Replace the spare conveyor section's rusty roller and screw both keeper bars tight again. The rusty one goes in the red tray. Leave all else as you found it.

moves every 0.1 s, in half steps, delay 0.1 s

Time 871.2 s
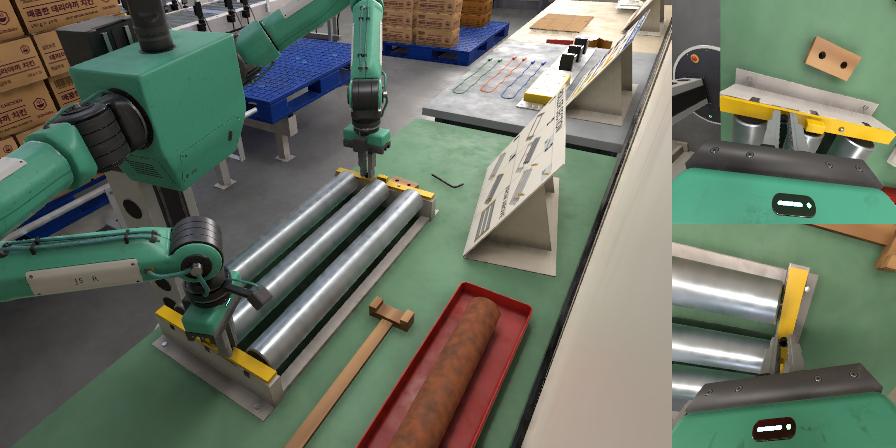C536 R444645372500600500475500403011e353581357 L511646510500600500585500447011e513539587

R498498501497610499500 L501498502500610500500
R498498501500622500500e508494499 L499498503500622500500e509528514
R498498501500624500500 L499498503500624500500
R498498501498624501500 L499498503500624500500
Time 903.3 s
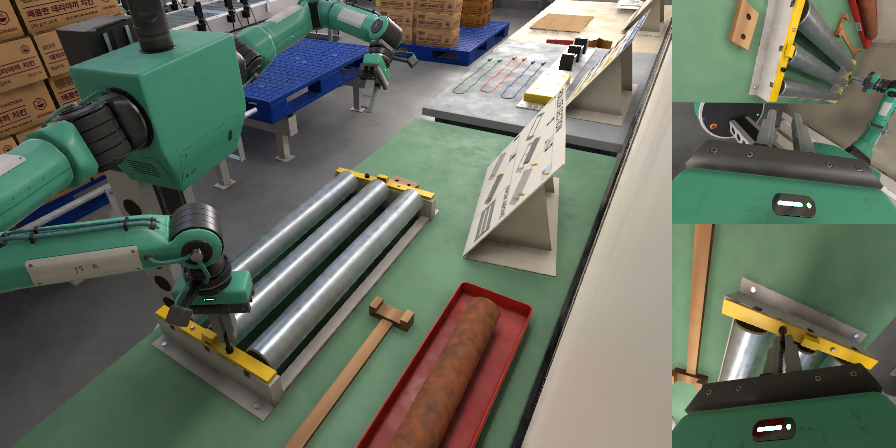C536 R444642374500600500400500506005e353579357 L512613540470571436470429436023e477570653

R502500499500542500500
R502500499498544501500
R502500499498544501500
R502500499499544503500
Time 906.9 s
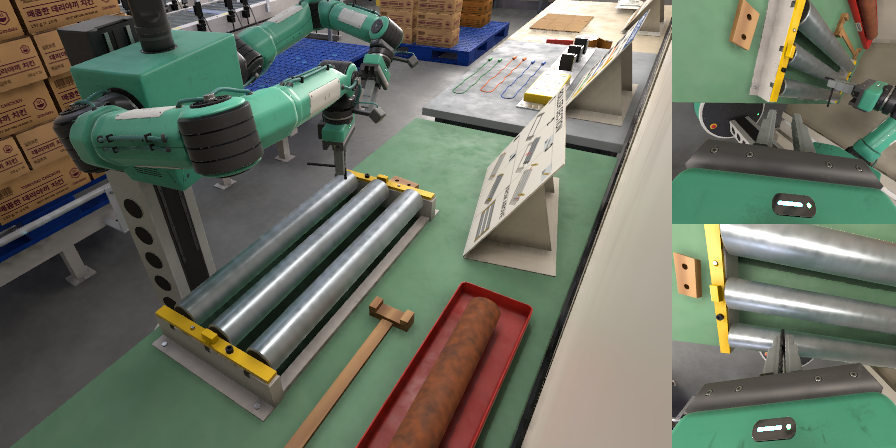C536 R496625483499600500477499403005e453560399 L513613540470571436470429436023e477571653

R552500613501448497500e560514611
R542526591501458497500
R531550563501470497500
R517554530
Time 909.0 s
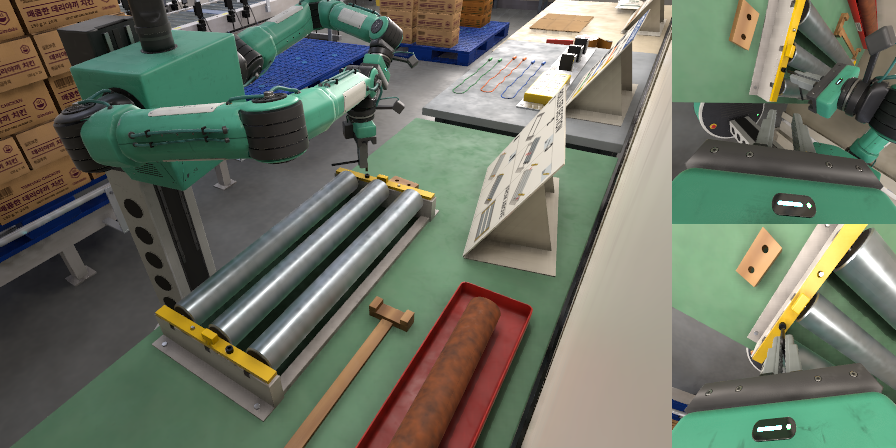C536 R509638507500600500518500402005e468570425 L512613540470571436470429436023e477571653

R496508499
R493504498
R496504499
R496504499
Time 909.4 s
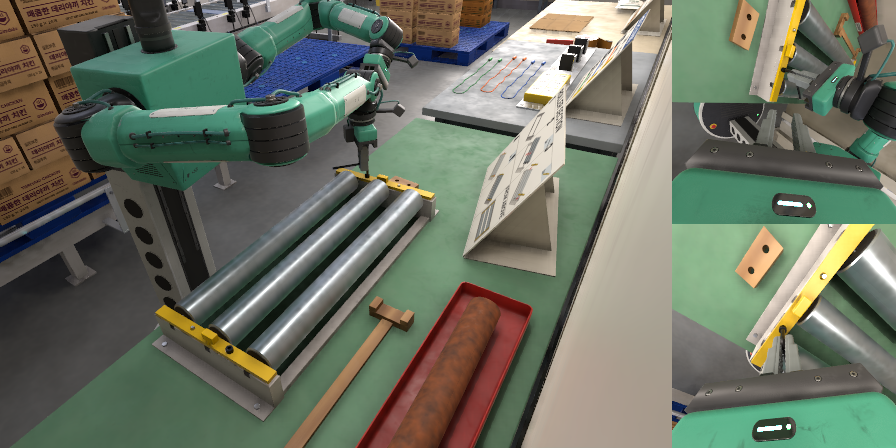C536 R509640507501600500518500402005e468572425 L512613540470571436470429436023e477571653

R496504499
R497504499
R497504499
R497502499
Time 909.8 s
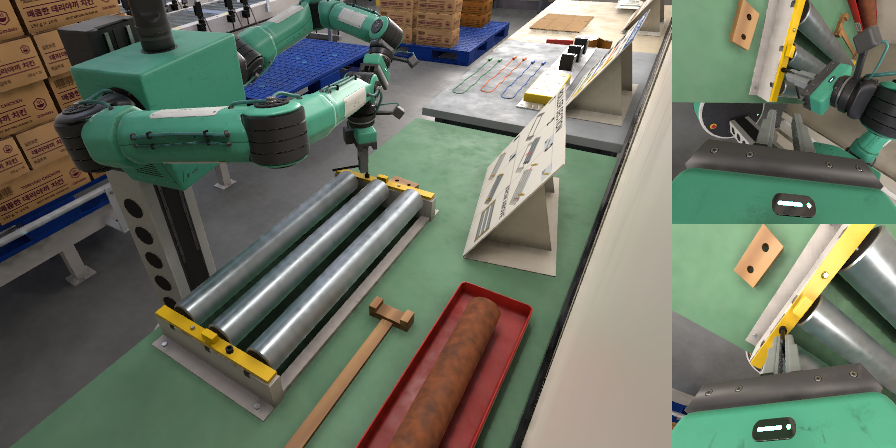C536 R509641507501600500518500402005e468572425 L512613541470571436470429436023e477571653

hold
hold
R497498499500516500500e501496504
R496500501500534500500
R496500501500540500500
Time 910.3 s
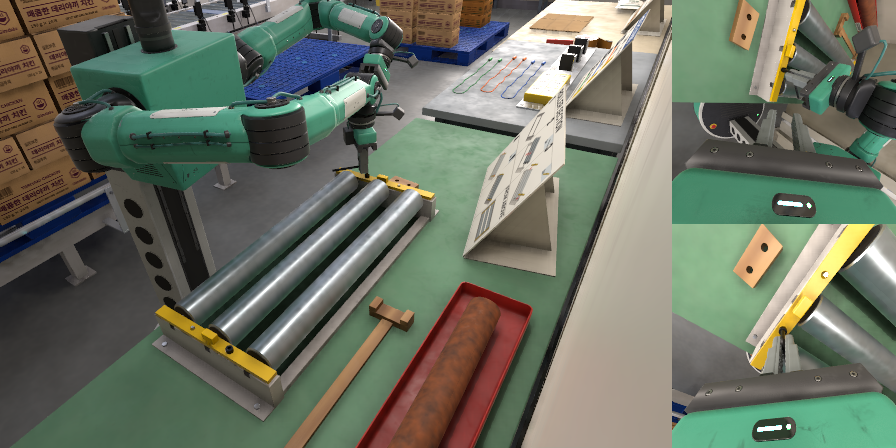C536 R509641507501600500514500401005e468572425 L512613541470571436470429436023e477570653

R498500501500540500500e500492506
R498500501500544500500
R498500501500544500500
R498500501499544498500
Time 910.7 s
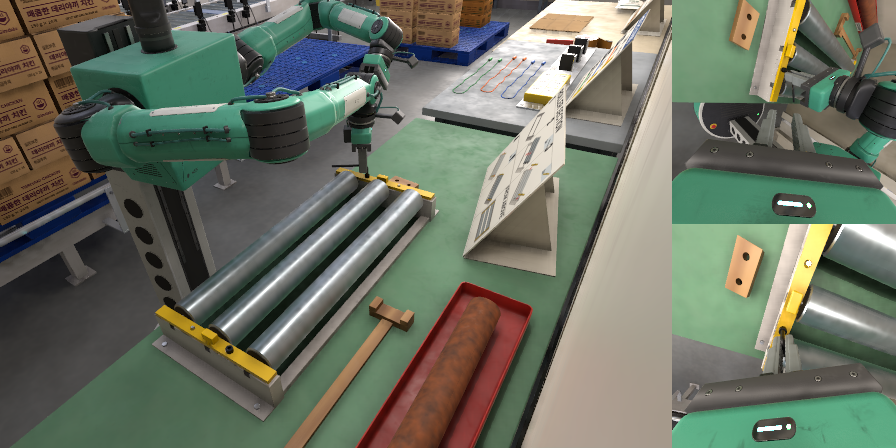C536 R509641508501600501486501401005e468571426 L512613541470571436470429436023e477571653

R498500501497546499500
R498500501497546499500
R498500501498544501500
R500500500498530501500
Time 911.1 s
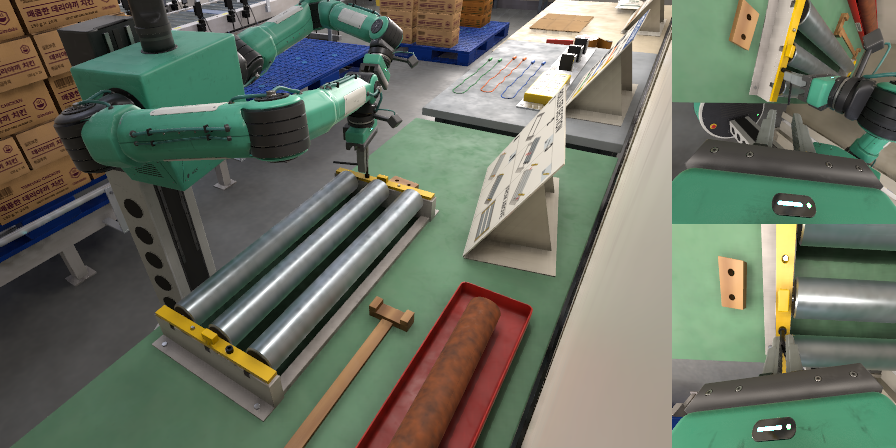C536 R509641508501600500458501409007e468571426 L512613540470571436470429436023e477571653

hold
hold
R497500499500488500500
R497500497500472500500e501498502
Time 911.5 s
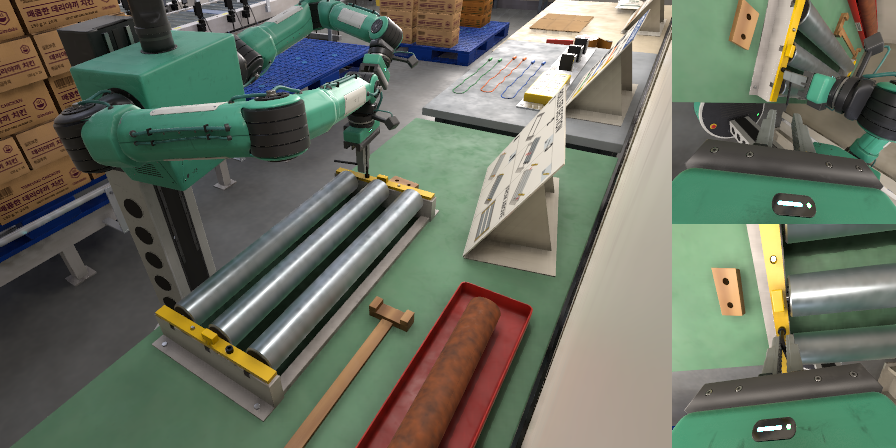C536 R509641508501600500449501414008e468571427 L512613540470571436470429436023e477571653

R496500495500464500500
R496498495498466501500 L495498498
R496484495498478501500 L490496484
R496468495502492499500 L482492468
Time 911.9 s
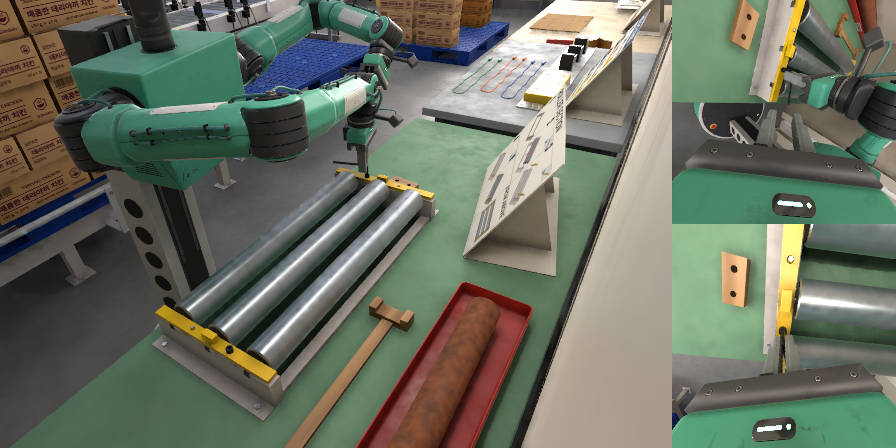C536 R509641508501600500470501405005e468571426 L512613540470571436470429436023e477570653

R495454485518502492500 L468484439
R493448473539508484500 L456478411
R491448455560512479500e434532354 L448476393
R490452446574514474500 L446480388
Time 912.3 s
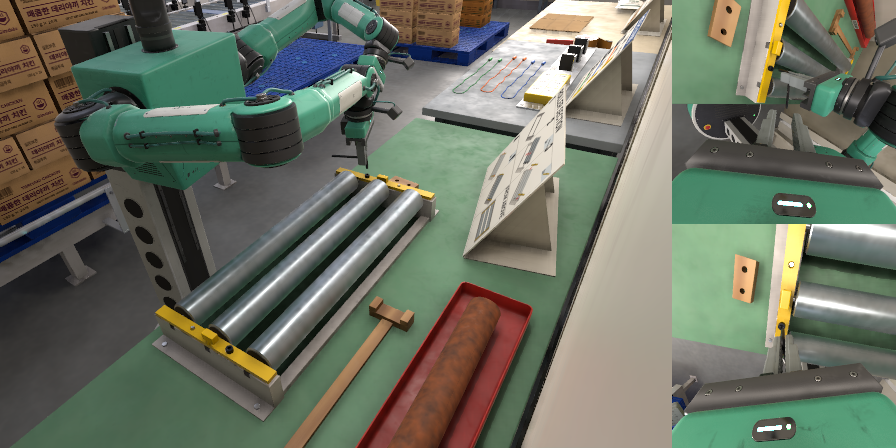C536 R509633506506599513471514405005e464570415 L507611529470571436470429436023e484560647

R490456448572514475500 L449498397
R492460458560512479500 L457518413
R493470473543510485500 L470528443
R495482485526506491500 L482526468
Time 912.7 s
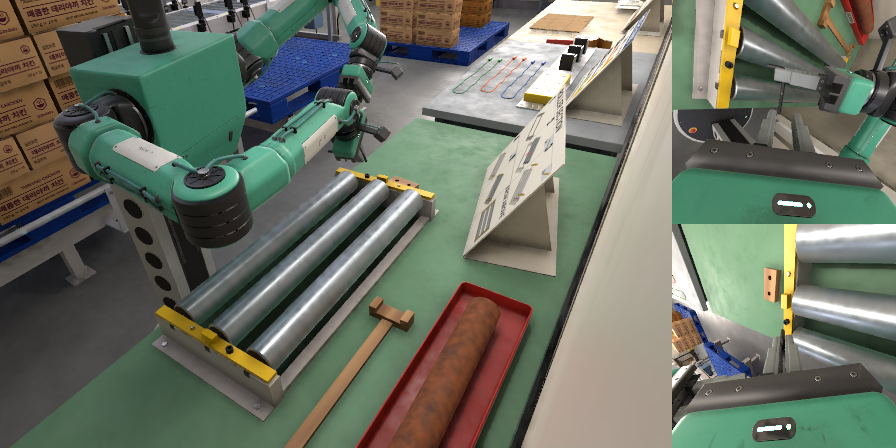C536 R507624495526579556470561427005e446584386 L498610507470571437470430435023e494545630

R497492492513502495500 L491514486
hold
hold
L498498501
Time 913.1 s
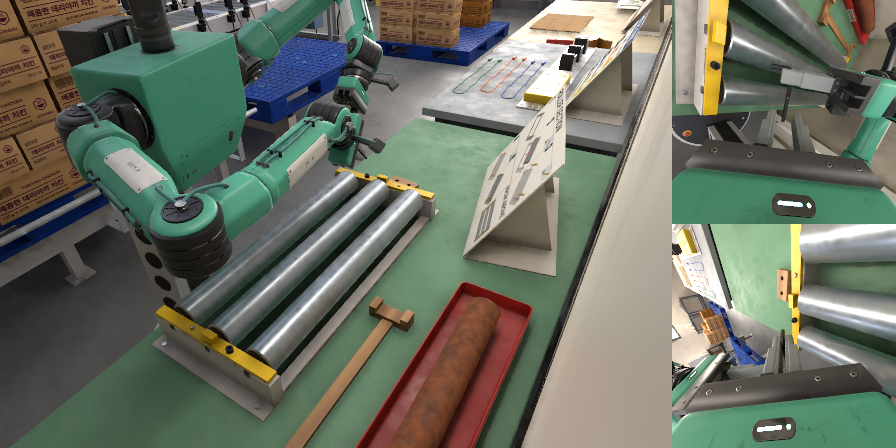C536 R507622493531570564471571436005e440589380 L495614503470571436470429436023e498543624

hold
hold
R496498501
R497498503
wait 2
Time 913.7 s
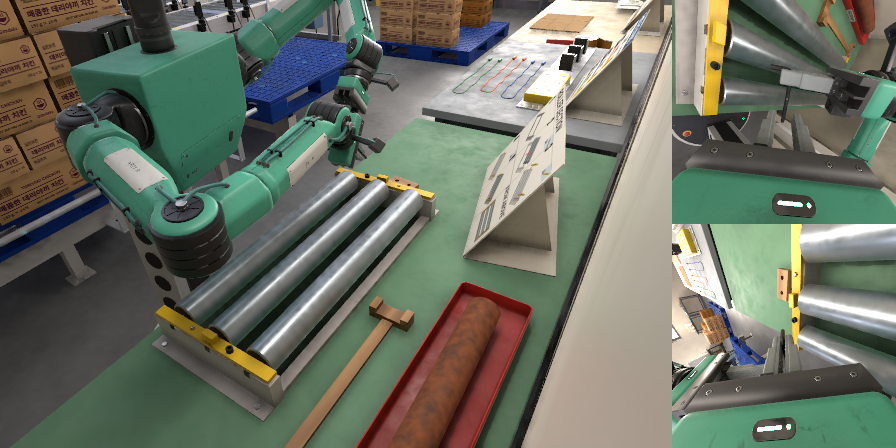C536 R507622493530570564471571436005e440589380 L495614503470571436470429436023e498543625

hold
L495504493
L492512484499498498500
L488520477
L486524473
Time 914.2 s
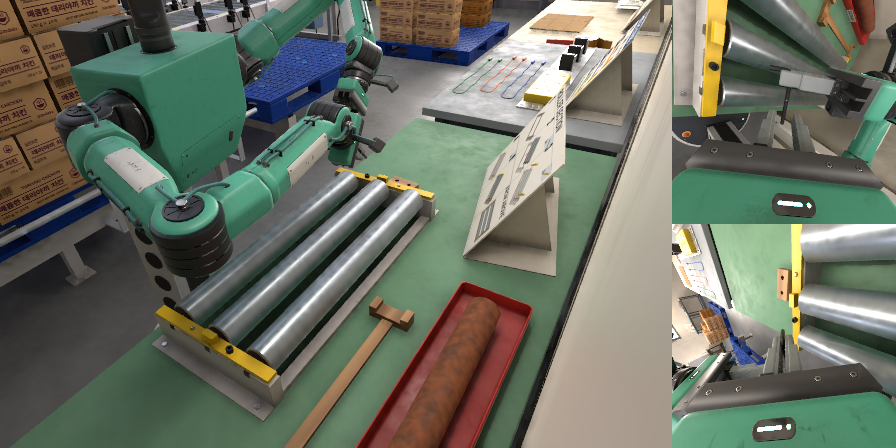C536 R507622493530570564471571436005e440589380 L495615502471571436470429436023e499543623

L488520477
L490514482
L493506492
hold
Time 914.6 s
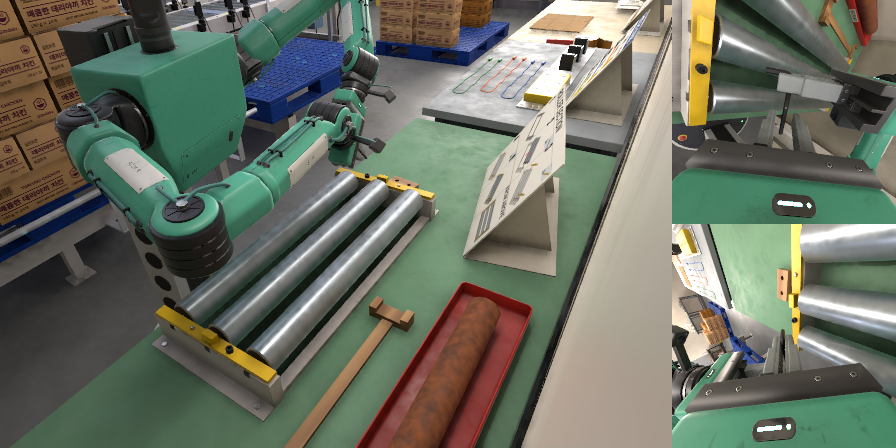C536 R507622493530570564471571436005e440589381 L493620497471571436470429436023e502542616

hold
L498498501500498500476
hold
hold
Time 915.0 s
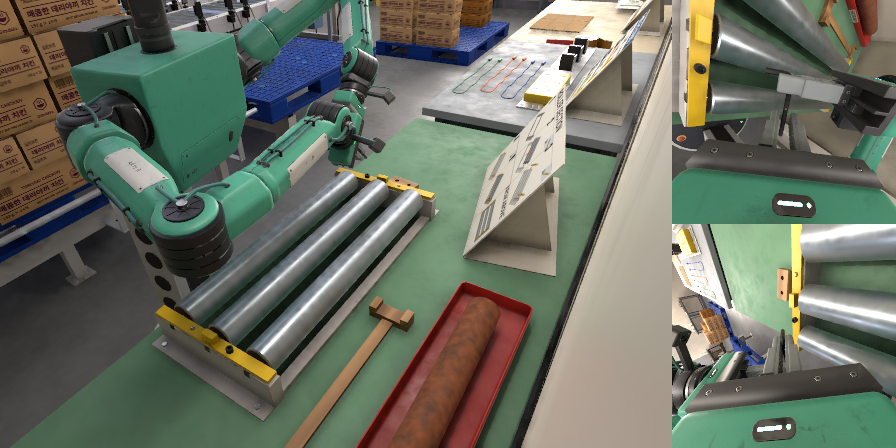C536 R507622493530570564471571436005e440589380 L493620497472571435471429435006e502541616

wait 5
L497498497
hold
hold
hold
R496498501500500500521
hold
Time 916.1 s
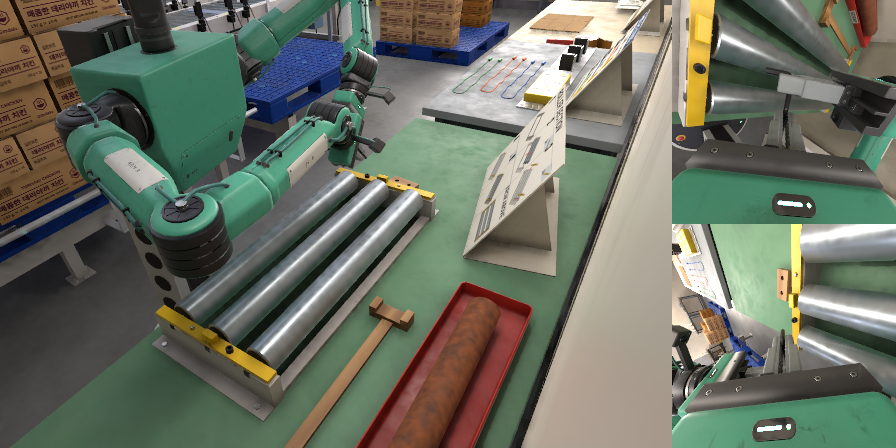C536 R507622493531570564471571436005e440589380 L493620497472571435471429435005e502541616

hold
hold
R496494495 L499504504
R491484486e491490493 L505514515
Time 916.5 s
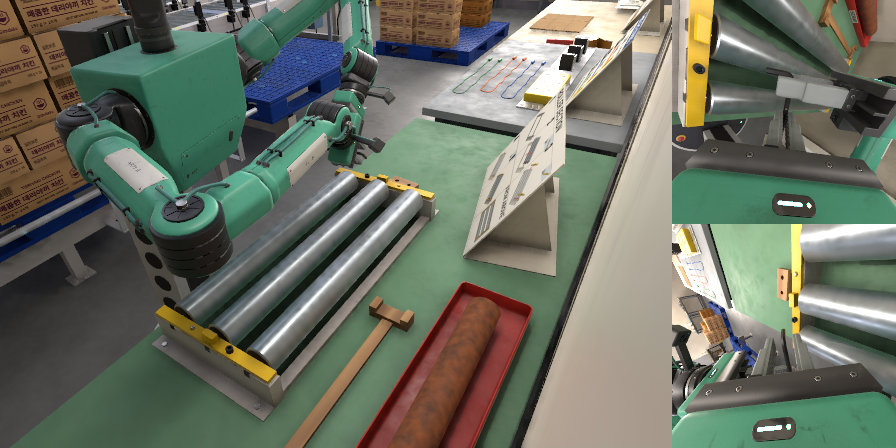C536 R507622493530570564471571436026e440589380 L493620496472571435471429435005e502541616

R483470470e476480479 L516528528503502497500
R476456455498500501500 L532542542506506494500e502536525
R468452437494500502534 L556548546511512490500e504536518
R463458424489500504500 L584546547519518483500
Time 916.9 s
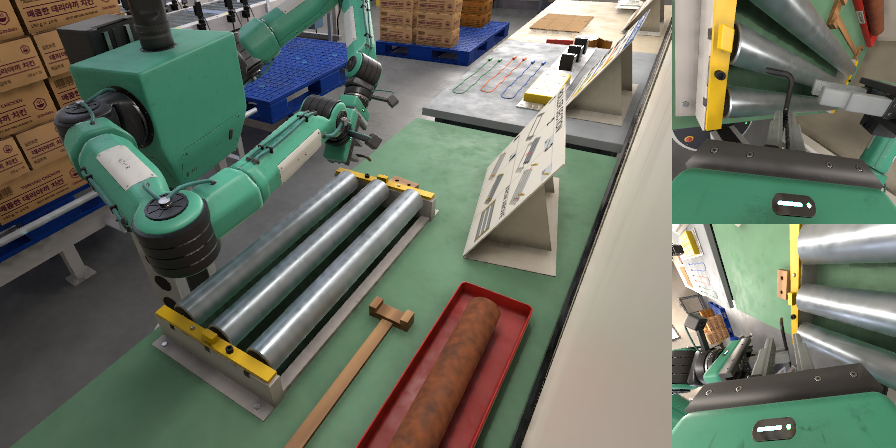C536 R504617487531571564471571436026e435585376 L497626502472573437468431435005e503545620

R455468408484500508500 L602538545526524476500
R446484394477500512500e434462462 L610536542531526474500
R441492385471500514500 L617536544533528472500
R441494385469500515500 L617532544533528472500
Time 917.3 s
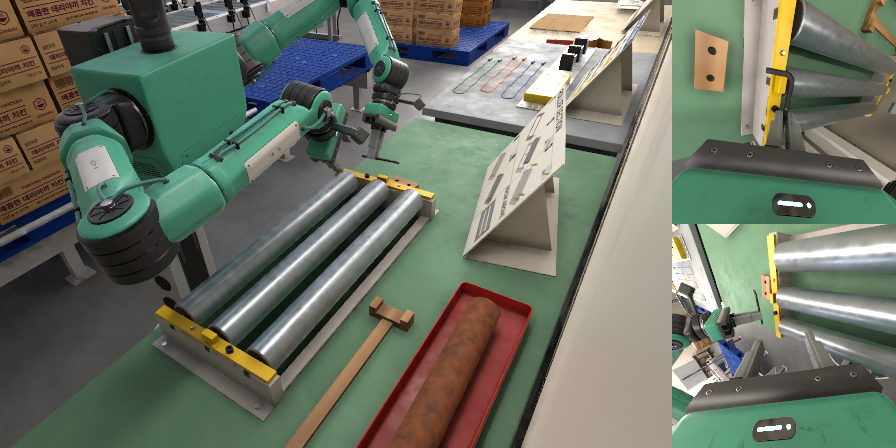C536 R495610469527579555467561428060e422579368 L517635512474585454449448431005e505547616

R443494384469500515500e433472472 L619532543531530472500
R442492382469498513500e432474475 L619532543530530471500
R440492383469498515500e436478480 L618530541530528471500
R440492383469500515500e434484481 L616530542530528471500
